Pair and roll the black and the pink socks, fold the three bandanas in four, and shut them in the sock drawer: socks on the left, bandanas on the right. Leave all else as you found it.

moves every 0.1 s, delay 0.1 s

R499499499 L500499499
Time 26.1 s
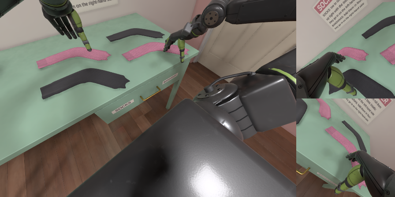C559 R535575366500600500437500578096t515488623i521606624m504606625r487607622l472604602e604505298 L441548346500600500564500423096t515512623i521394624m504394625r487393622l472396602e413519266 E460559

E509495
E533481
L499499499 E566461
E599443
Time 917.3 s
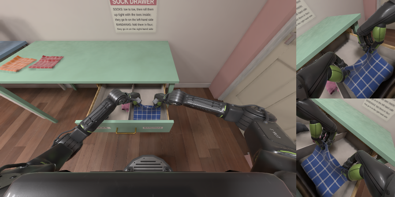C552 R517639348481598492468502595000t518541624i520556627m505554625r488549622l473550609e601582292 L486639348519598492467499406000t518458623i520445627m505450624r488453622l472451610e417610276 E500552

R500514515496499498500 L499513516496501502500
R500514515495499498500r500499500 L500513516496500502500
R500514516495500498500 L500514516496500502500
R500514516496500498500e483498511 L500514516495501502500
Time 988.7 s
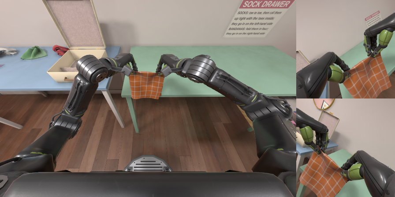C552 R517572353468588536476456586000t517537626i522550626m506551627r488543620l473548609e606572294 L486571353531588536476544414000t517464625i522450626m508450627r487453622l473451609e417596292 E500552

R500495476 L500496475498500500500
R500498475498499500500 L500499475498501500500
R500501475 L500501476498501501500
R500502475499499500500 L500503475
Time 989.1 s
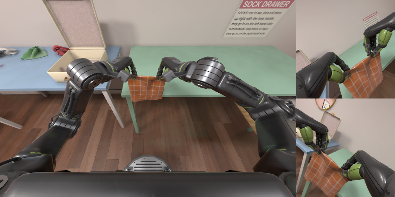C552 R517570342468589533475458587000t517537626i522550626m506551627r488543620l473548609e607570294 L486570342532589534475542413000t517464625i522450626m508450627r487453622l473451609e416596292 E500552

R500503476499499499500 L500503476499501500500
R500502481 L499502481
R500501488 L499501488
R500500494 L500500494
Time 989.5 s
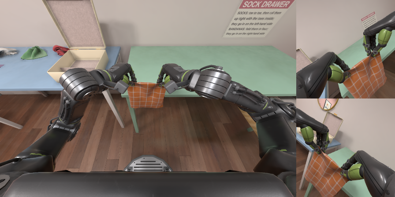C552 R517572334468589532474459588000t517537626i522550626m506551627r488543620l473548609e608571293 L486572334532589533474541413000t517464625i522450626m508450627r487453622l473451609e415597290 E500552

hold
hold
hold
hold
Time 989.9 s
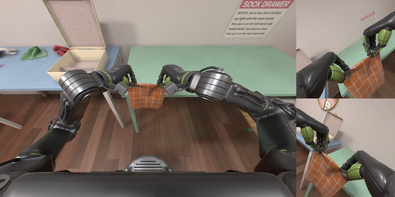C552 R517572333469589532474459588000t517537626i522550626m506551627r488543620l473548609e608571293 L486572333532589532474541413000t517464625i522450626m508450627r487453622l473451609e416597290 E500552

hold
hold
hold
hold
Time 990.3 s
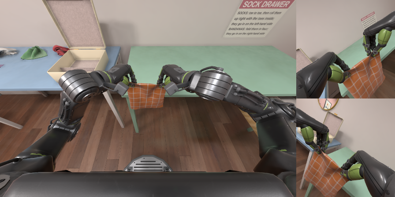C552 R517572333469589532474460588000t517537626i522550626m506551627r488543620l473548609e608571293 L486572333532589532474541413000t517464625i522450626m508450627r487453622l473451609e416597290 E500552

hold
hold
hold
hold
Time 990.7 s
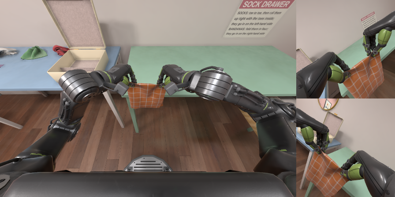C552 R517572333469589532474459588000t517537626i522550626m506551627r488543620l473548609e608571293 L486572333532589532474541413000t517464625i522450626m508450627r487453622l473451609e416597290 E500552

hold
hold
hold
hold
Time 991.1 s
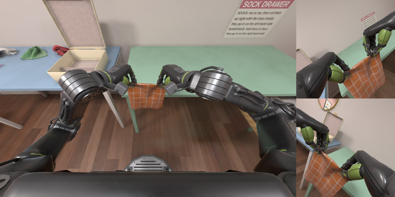C552 R517572333469589532474459588000t517537626i522550626m506551627r488543620l473548609e608571293 L486572333532589532474541413000t517464625i522450626m508450627r487453622l473451609e416597290 E500552

hold
hold
hold
hold
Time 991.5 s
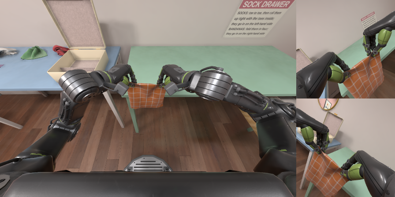C552 R517572333469589532474459588000t517537626i522550626m506551627r488543620l473548609e608571293 L486572333532589532474541413000t517464625i522450626m508450627r487453622l473451609e416597290 E500552

hold
hold
hold
hold
hold
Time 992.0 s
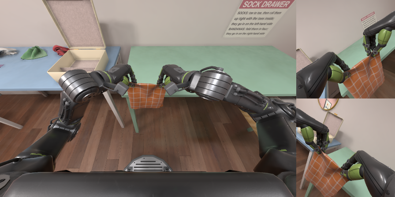C552 R517572333469589532474459588000t517537626i522550626m506551627r488543620l473548609e608571293 L486572333532589532474541413000t517464625i522450626m508450627r487453622l473451609e416597290 E500552

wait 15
B500498500
B499494500
B499490500
B499487500
B498483500
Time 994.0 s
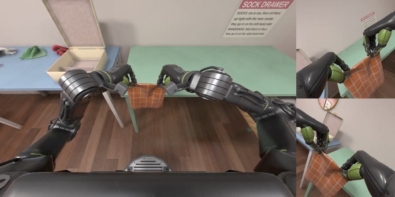C552 R517572333469589532474460588000t517537626i522550626m506551627r488543620l473548609e609571293 L486572333532589532474541413000t517464625i522450626m508450627r487453622l473451609e416597290 E500552

B498479500
B497476500
B497473500
B497469500
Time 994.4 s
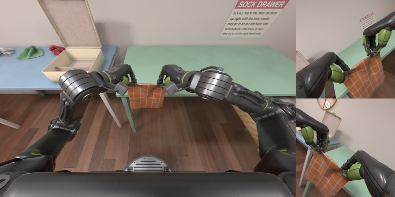C552 R517572333469589532474460588000t517537626i522550626m506551627r488543620l473548609e608571293 L486572333532589532474541413000t517464625i522450626m508450627r487453622l473451609e416597290 E500552

B496466500
B496463500
B496459500
B495456500
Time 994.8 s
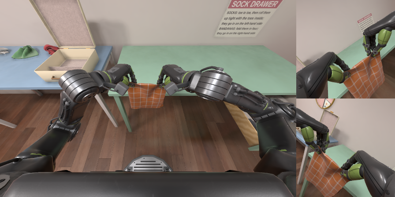C552 R517572333469589532474460588000t517537626i522550626m506551627r488543620l473548609e608571293 L486572333532589532474541413000t517464625i522450626m508450627r487453622l473451609e416597290 E500552

B495453499
B495451499
B494448500
B494445500
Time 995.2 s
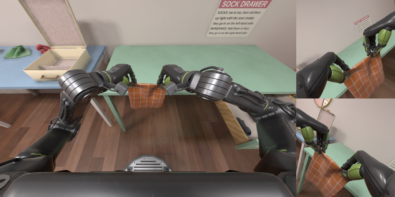C552 R517572333469589532474459588000t517537626i522550626m506551627r488543620l473548609e608571293 L486572333532589532474541413000t517464625i522450626m508450627r487453622l473451609e416597290 E500552

B494443500
B494441500
B493439500
B493438500
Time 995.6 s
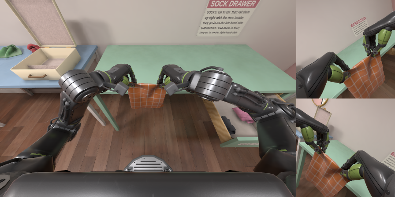C552 R517572333469589532474460588000t517537626i522550626m506551627r488543620l473548609e608571293 L486572333532589532474541413000t517464625i522450626m508450627r487453622l473451609e416597290 E500552

B493436500
B493434500
B493433500
B493432500
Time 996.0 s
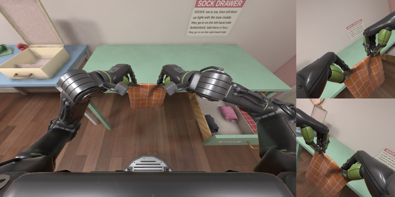C552 R517572333469589532474460588000t517537626i522550626m506551627r488543620l473548609e608571293 L486572333532589532474541413000t517464625i522450626m508450627r487453622l473451609e416597290 E500552

B493431499
B492430499
B492430500
B493429500
